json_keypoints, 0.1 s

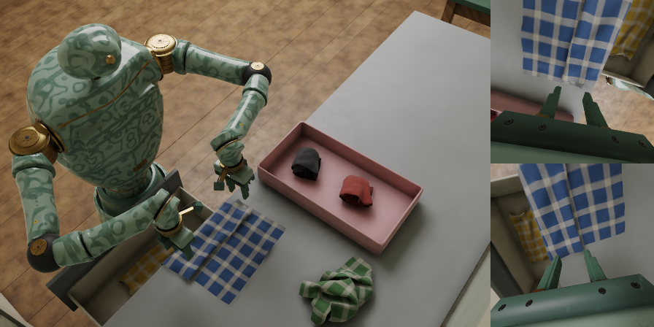R 533 -151 894, 11 -1 -99, 99 0 11, 42. L 527 95 894, 10 1 -100, -99 -6 -10, 42. Base. Camera 1081 -421 2047, -42 42 -80, 76 65 -6
{"right": {"points": [519.4, -149.8, 1013.7, 501.7, -151.0, 891.0, 563.5, -150.7, 897.8]}, "left": {"points": [515.6, 94.4, 1013.6, 496.5, 93.1, 891.2, 557.9, 97.1, 897.1]}, "base": [0.0, 0.0, 0.000]}

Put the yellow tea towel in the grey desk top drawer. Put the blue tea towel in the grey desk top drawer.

{"right": {"points": [561.5, -152.5, 1007.3, 541.3, -154.0, 885.0, 603.2, -152.6, 890.5]}, "left": {"points": [554.2, 101.9, 1007.2, 532.6, 100.7, 885.2, 594.1, 104.7, 889.9]}, "base": [0.1, 0.1, 0.000]}
